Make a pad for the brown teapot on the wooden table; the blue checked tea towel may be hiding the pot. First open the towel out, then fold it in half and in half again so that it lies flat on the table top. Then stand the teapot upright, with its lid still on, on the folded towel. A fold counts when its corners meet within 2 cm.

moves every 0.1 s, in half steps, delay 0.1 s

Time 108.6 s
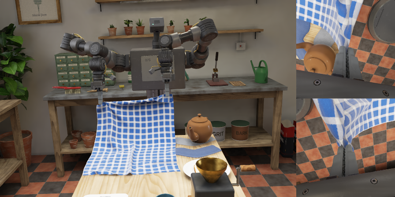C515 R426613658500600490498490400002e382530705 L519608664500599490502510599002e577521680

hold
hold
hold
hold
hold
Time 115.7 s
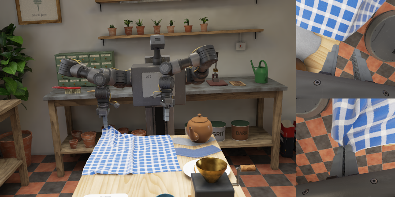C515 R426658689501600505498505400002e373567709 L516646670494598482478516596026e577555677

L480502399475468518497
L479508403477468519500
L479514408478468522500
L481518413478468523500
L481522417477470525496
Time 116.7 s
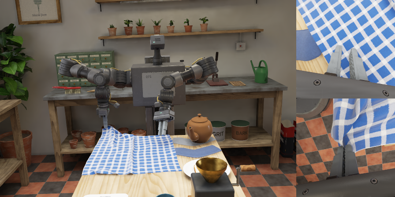C515 R426658689501600505498505400002e373567709 L507652626482580443426527561015e576572670

R500498500500500500528 L483540424483478526500
L488554433489488517500
R500496500500500500514 L494556450
L497544475499498504500
R501480498 L498524495
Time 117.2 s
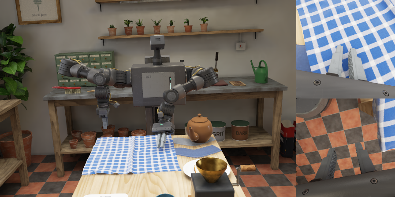C515 R426658689501600505498505400040e373567709 L505662609479570432414520547012e575586667

R501456492
R503440467496502500495
R507440429487502501500e520460499
R509456398478506502487e527468485
R512476378471506501500e531482471
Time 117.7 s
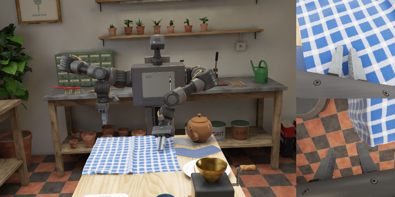C515 R426648683501600501497501400035e375561711 L505664608479569431413519546012e575588667

R515496372468508500495
R516506369466508499500
R519514367466508499496
R521522368467506497500
R521530373467506496497e529532455
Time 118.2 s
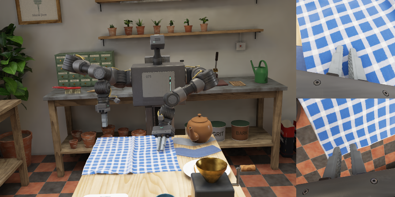C515 R430646653500597476491476403018e382561702 L505664608478569431413519546012e575588667

R521536377470506494500
R521540377470506494500
R522542380471504493500
R519550389474504494500
R511562408483502495500
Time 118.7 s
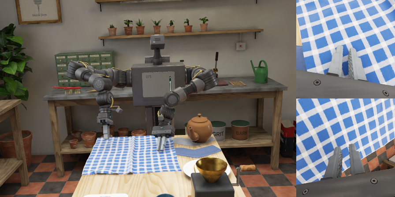C515 R437655620504587452485453413015e391574689 L505664608478569431413519546012e575588667

R504560437490502498497
R500548468
R500526489498500499500
R501512498
hold
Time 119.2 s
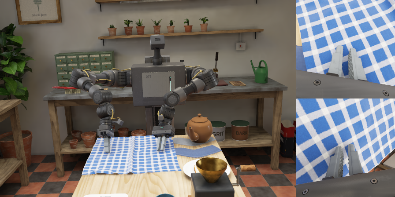C515 R438664609504584446483448417011e394581685 L505664608478569431413519546012e575588667

hold
L498508499
R499512487 L499508487
R499512471 L499508471
R497512449 L497508449
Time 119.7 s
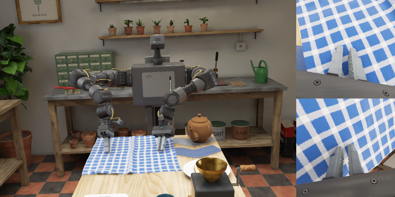C515 R438664609504584446483447417011e394581685 L505664607478569431413519546012e575588667

R496512434e538512474 L496508436
R497512428e546512471 L497508426
R496512425 L497508426
R496512425 L497508426
R496512425 L497508426
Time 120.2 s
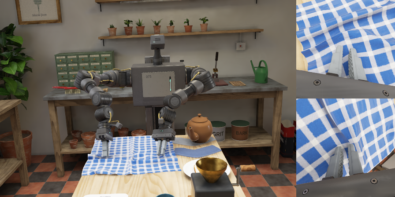C515 R438664594505584446483448416011e403583680 L504664593478569431413519546012e570591667

R496512425 L496508425
R496514423 L498510424
R496514425 L496510425
R496514429 L499510428
R496514445 L496510445
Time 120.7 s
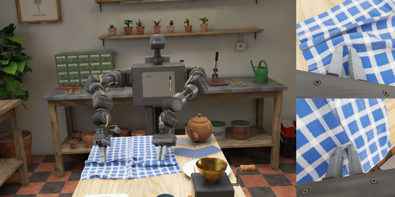C515 R437664577505584447483448416011e420590672 L504664576478569431413519546012e558598668

R498514462 L500512463
R498516473 L502516475e440542526
R500514478 L499512480e449546525
L496510488e467534517
R501508492 L496506494e487510506
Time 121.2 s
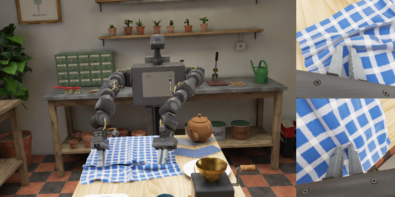C515 R437664568505584446483448417011e438600669 L504664567478569431413519546012e541608673

R499488502 L499488502e517466490
R499464514502500501504 L501464513501500498503e546432476
R495434539506500500500 L503434536506506491503e573400469
R493420571514498503508 L505418562510512485506e580388478
R488428601522496504500 L510430582517518479500
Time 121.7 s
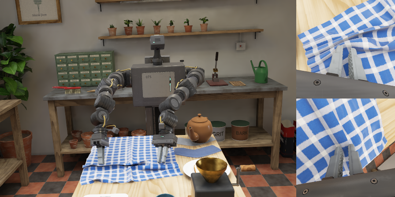C515 R437658570504585448483449416013e432592670 L504659568479570432414520547015e547599670

R483452618527494507505 L514458590520522476503
R478468625530496506500 L517478591526524474500
R479474627533496504505 L519482592526526474504
R482476631531496504500 L519480594527526476500
R484480631531494504503 L519480594526526478503
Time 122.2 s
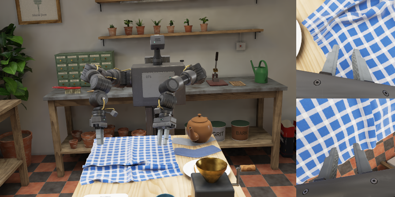C515 R432646596501594466488466407030e412572678 L507647588483584448429526565025e560577670

R486488632526494504500 L518484595526528478500
R488496631525494502503e445464545 L518488595526530478503
R492506633523496501500e445470547 L519494598523530479500
R494510633523496501503e449474546 L517496602523530481503
R496512634522494500500e450484545 L518502604523532481500
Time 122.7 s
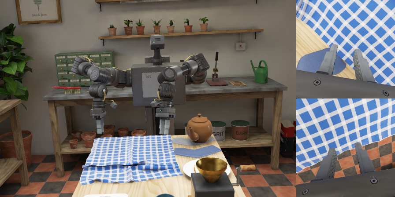C515 R429643627500599485494485401036e398563689 L510643611489594469452522585031e564565673

R495512625520494499500e454484544 L517506604522534483500
R497510604515496500500e464488537 L516512605521534485500
R497510577513498499500e475494524 L516512605522534487504
R500506543 L518514606522536487500
L517512602522534489500
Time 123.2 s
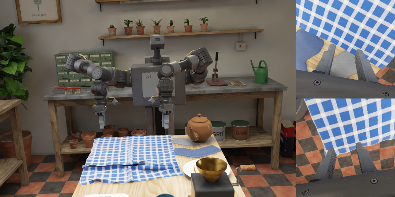C515 R427645654500600498498498400039e387560699 L514643636495599487480512597038e569558675

L513510585519528490500
L511508563516520493500
R499500502 L507506535
L503504514
hold
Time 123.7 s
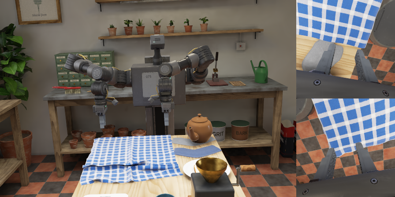C515 R427645656500600500498500400039e386560699 L516645654500600500502500600038e572556676

hold
hold
hold
R495532502 L490532504
R489566506 L480566507
R486598507 L475596509
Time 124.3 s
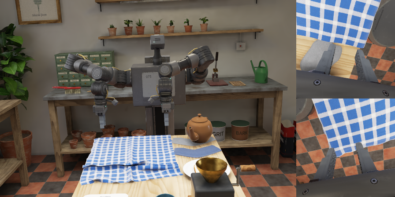C515 R427646656500600499498499400039e386560699 L516647654499600500501500600038e571557676

R487600506 L479598504
R491580505 L488580504500502500500
R499548504 L497550503
R502518501 L501520503
R504506500 L503506499
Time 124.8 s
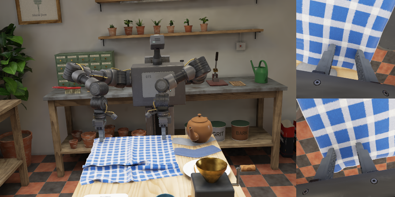C515 R424666657500600500498500400039e384572696 L511666655500600501502499600038e565571671

R504506489 L507504483
R510506474 L510504465
R517506457 L514504450
R522506446 L517504442
R518506449 L517504442500500500503
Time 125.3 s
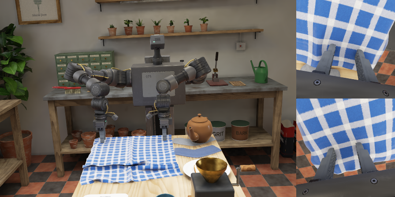C515 R426666654500600500498500400039e387573693 L513667651500600500502500600038e566572671

R515506458 L516504450500500500503
R508506475e520496487 L511504468500498500503
R504500491 L505500487
R498474506 L505472509e505470509
R490444520 L506442528e517446516
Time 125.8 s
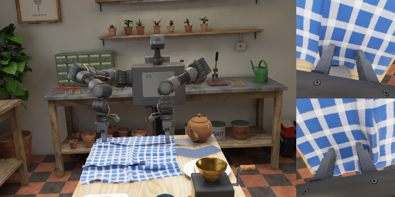C515 R429666646500600500498500400039e392571689 L516666642500600500502500600041e566571671

R480434546 L510432560e535442516
R471448568 L514448583
R479474552 L514476562
R489492522 L507492526
hold
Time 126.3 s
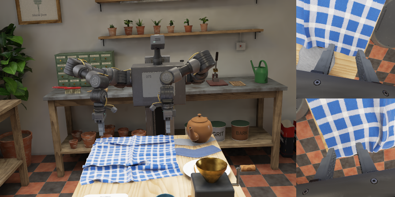C515 R425655656500600499498499400039e385566698 L518655655499600499502501600041e573562673

hold
hold
R494528504 L499530508
R489558506 L497560512
R488568504 L499568508
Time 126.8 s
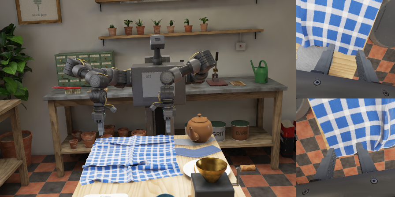C515 R424656656500600500498500400039e384566698 L518656655499600500501500600041e573563673

R494550500 L497550501
R499526502 L499524502
R501508503500500500495 L501508503500500500492
R499508502500500500500 L502506501
R498508499500500500490 L501508498500500500490
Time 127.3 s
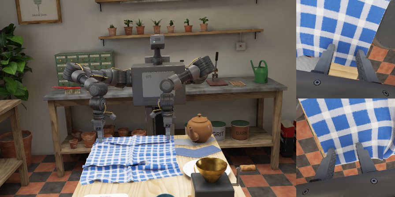C515 R423666657500600500498500400038e383573696 L518666657500600500502500600038e571570671

R498508499500500500490 L501506498500500500490
R500508500500500500490 L501506498500500500490
L501506496500500500493
R499508497500500500490 L501508496500500500490
R499508497500500500490 L501506498
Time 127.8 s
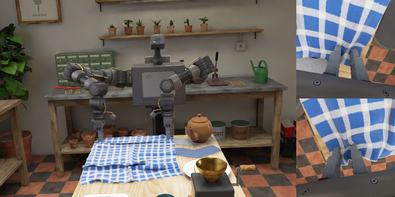C515 R423666657500600500498500400020e383572696 L518666657500600500502500600018e572570671

R499506497500500500494 L501506498501500498493
R499506497500500500494 L501506498501500498493
R498506499
L501506498
hold
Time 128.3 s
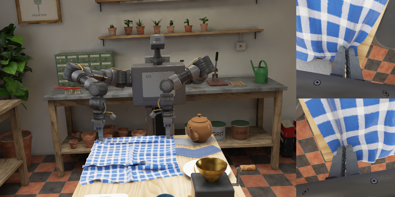C515 R423666657500600499498499400004e383573696 L518666657500600500502500600005e571570671

hold
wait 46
R498490499 L501490498
R499472502 L500470500
R503442510 L503440508499500502495
R507420525 L506418522
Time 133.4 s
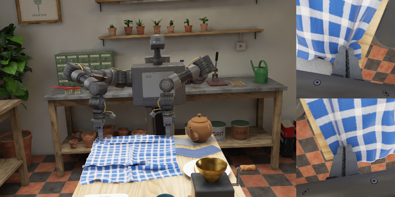C515 R423664657500600500498500400003e383571697 L518665656500600501502499600003e571568671

R511408541e494442536 L510408539501500503500
R513410553 L512408550503500503500
R514410555e497434546 L513410553503500503500
R513410555e501430550 L512408550501500503500
R511406548e505430552 L510406545501500503500
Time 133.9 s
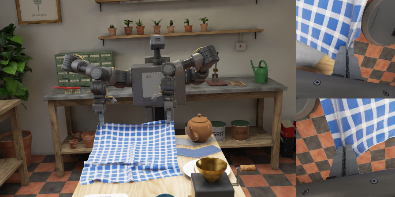C515 R425644666500600499498499400003e381559706 L520644665497600501502499600002e579554677

R511402543503500499500e513426555 L510404540
R509400536e515430553 L506400533
R507400531504500500500e517438550 L507400526500500500500
R506398524e523438550 L504398521e509426564
R503396519504500500500e533434552 L503398520498500499500e505420573
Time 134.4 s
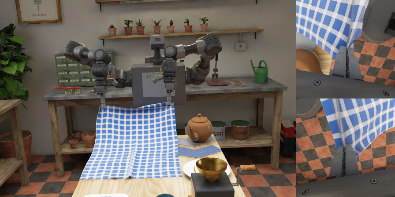C515 R427620676500600500498500400003e382542719 L522620674496600501502499600002e585539687

R503396519503500499500e536436549 L503396519e501428574
R503398519503500497500e536444545 L503398519498500499500e499440566
R503414514e536452538 L501416513498500499500e495450561
R501438507e537456532 L501438509498500499500e494458553
R501468503e526472521 L501468503e495474535
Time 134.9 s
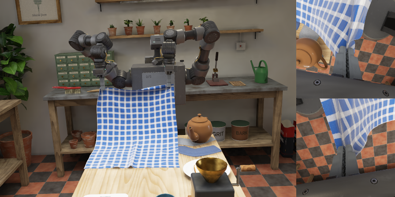C515 R428594681502600502498503400003e392526733 L522594679496600499502501600002e584521706

R500488500
R500498500 L500500500
hold
hold
hold
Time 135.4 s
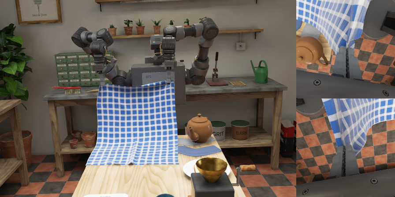C515 R428592681502600503498503400003e393524734 L522592679496600499502501600002e584520708

hold
hold
R500502500 L502502501
hold
hold
